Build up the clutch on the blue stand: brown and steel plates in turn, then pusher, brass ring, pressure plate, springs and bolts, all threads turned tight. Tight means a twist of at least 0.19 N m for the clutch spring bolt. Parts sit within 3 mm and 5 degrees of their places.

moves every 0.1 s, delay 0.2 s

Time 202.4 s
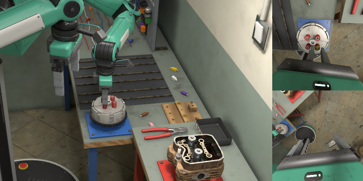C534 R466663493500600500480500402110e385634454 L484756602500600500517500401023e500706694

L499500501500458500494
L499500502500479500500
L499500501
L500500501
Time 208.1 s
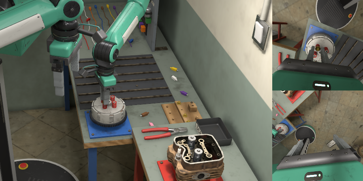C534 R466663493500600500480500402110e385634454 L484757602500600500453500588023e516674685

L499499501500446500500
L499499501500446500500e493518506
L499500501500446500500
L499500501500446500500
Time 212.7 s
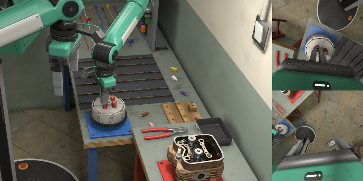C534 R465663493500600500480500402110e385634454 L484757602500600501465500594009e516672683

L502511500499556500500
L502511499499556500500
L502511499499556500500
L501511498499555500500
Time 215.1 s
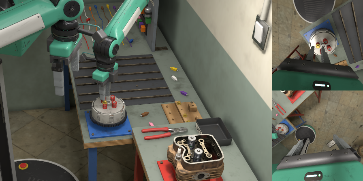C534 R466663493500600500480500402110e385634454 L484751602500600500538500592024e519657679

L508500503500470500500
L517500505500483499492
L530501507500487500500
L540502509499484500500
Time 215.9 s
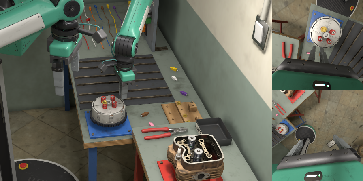C534 R466663493500600500480500402110e385634454 L504753607500600500464500593016e518661690

L546512510500481499500
L545513509500481499500
L544513509500481500500
L545513510500481500500
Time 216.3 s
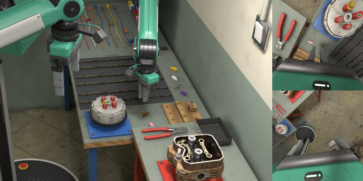C534 R466663493500600500480500402110e385634454 L524758611500600500439500579016e516663695

L545513510499481499500
L545512509499481499500
L545512510500481500500
L544513510500482500500
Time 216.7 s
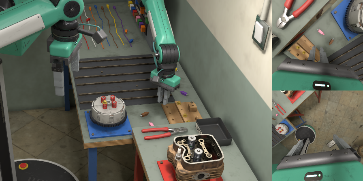C534 R466663493500600500480500402110e385634454 L543764615500600499419500559016e516668695

L541513509500483499500
L534513508500485499500
L521514505500491499500
L508515502500496499500
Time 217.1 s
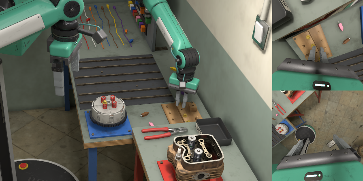C534 R466663493500600500480500402110e385634454 L562770619499600500407499536016e515673690

L501511501
L499505501
hold
L499500501
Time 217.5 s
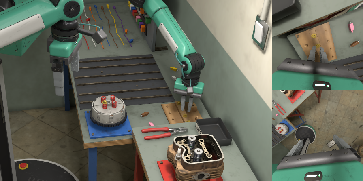C534 R466663493500600500480500402110e385635454 L566775620500600500404500530016e515677686

hold
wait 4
L499505501
L500512501
L500515501
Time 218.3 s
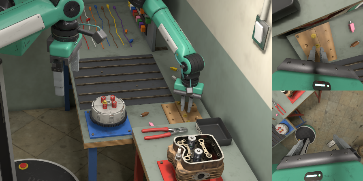C534 R466663493500600500480500402110e385634454 L566776620500600500405500530016e515678686

L500513501
L499509501
L499504501
hold
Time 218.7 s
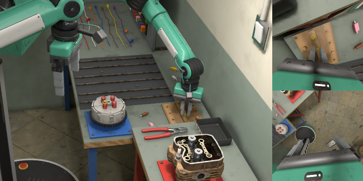C534 R466663493500600500480500402110e385634454 L566781620500600500405500530016e514681683

hold
L499501501500500500484
hold
hold
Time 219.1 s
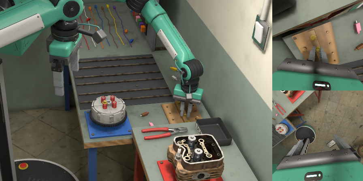C534 R466663493500600500480500402110e385634454 L566782620500600500405500530016e514682683

hold
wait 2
L499492501e502494500
L498484501499499500500e504488504
L494479501499494500500
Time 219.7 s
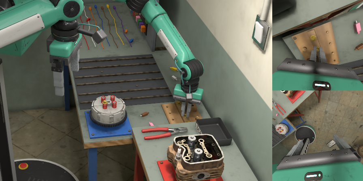C534 R466663493500600500480500402110e385634454 L566782620500600500405500530009e514682683

L487481501500488501500
L482485500500484501500
L481489500500482500500
L481491499500482500500
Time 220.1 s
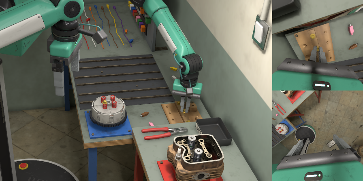C534 R466663493500600500480500402110e385635454 L563775620500600499402500521009e515676687

L480491499500481501500
L480491499500481501500
L480491499500481500500
L480492500500481500500
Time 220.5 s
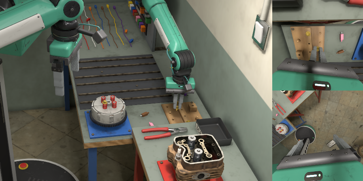C534 R466663493500600500480500402110e385635454 L555771619500600500400500494009e515673691

L480492500500481501500
L480492499500482501500
L481491499500482500500
L480491500500481500500
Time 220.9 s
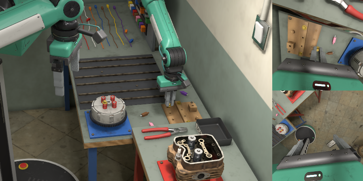C534 R466663493500600500480500402110e385635454 L547768618500600500406500466009e515671695

L480491500500481500500
L480491499500481501500
L480491499500481501500
L481492500500481500500
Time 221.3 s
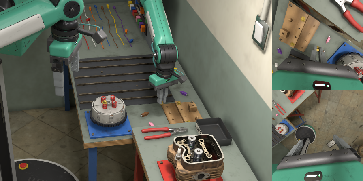C534 R466663493500600500480500402110e385635454 L539764617500600500419500442009e514670698

L481492500500481500500
L480491500500481500500e500497502
L480491500500481500500e500497502
L480491500500481501500e500498502
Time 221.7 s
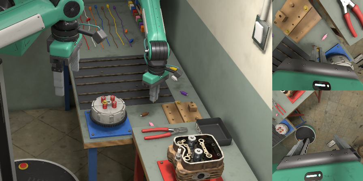C534 R466663493500600500480500402110e385634454 L531761616500600500439500421009e514669700

L480492500500481501500
L481491500500481500500
L481491500500481500500
L480491500500481501500
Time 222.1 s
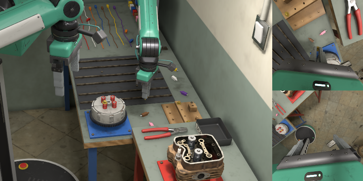C534 R466663493500600500480500402110e385635454 L523757615500600500463500407009e514668702

L480491500500482501500
L480491500500482500500
L481491500500481500500
L481491500500481500500
